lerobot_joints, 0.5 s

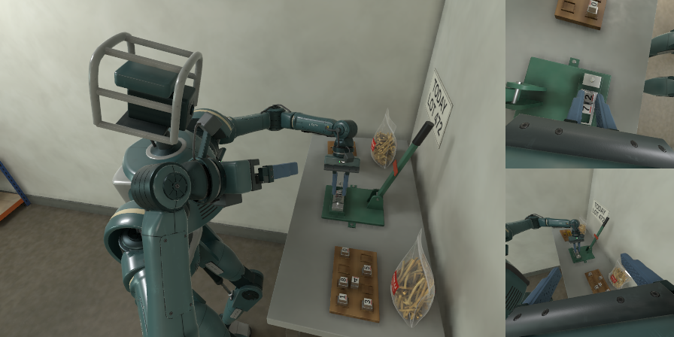R joints 84 58 -12 128 -68 87 2, 307 -165 1332, 52 75 -42, 85 -38 36, 110. L joints 67 52 -62 93 -82 87 -58, 482 215 955, -5 -42 -91, -99 10 0, 21. Torso joints 395. Base. Camera 394 -600 1671, -19 78 -60, 98 17 -10
{"right_j1.pos": 84.1, "right_j2.pos": 57.7, "right_j3.pos": -11.9, "right_j4.pos": 127.6, "right_j5.pos": -68.0, "right_j6.pos": 86.6, "right_j7.pos": 1.9, "right_grip.pos": 100, "left_j1.pos": 66.9, "left_j2.pos": 52.2, "left_j3.pos": -62.4, "left_j4.pos": 93.3, "left_j5.pos": -82.1, "left_j6.pos": 86.5, "left_j7.pos": -58.2, "left_grip.pos": 19, "t1.pos": 395.3, "forward.pos": 0.0, "left.pos": 0.0, "turn_left.pos": 0.0}

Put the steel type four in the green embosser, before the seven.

{"right_j1.pos": 84.0, "right_j2.pos": 57.7, "right_j3.pos": -11.8, "right_j4.pos": 127.6, "right_j5.pos": -68.0, "right_j6.pos": 86.6, "right_j7.pos": 1.9, "right_grip.pos": 100, "left_j1.pos": 69.1, "left_j2.pos": 47.1, "left_j3.pos": -63.9, "left_j4.pos": 101.8, "left_j5.pos": -90.9, "left_j6.pos": 80.4, "left_j7.pos": -25.5, "left_grip.pos": 22, "t1.pos": 395.3, "forward.pos": 0.0, "left.pos": 0.0, "turn_left.pos": 0.0}
